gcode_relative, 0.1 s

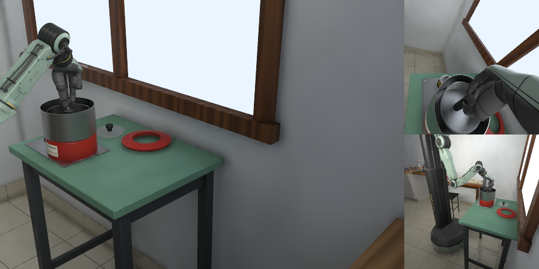R 509 188 189, 1 0 -100, 51 86 1, 25, tips 20 32 149, 30 77 150, 8 77 150, -14 52 67. Base. Camera 123 -1232 665, 50 77 -39, 84 -54 1

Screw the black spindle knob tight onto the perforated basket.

G91 G1 X1.1 Y0.3 Z-2.2 A-0.4 B-0.3 C0.1 S10.5
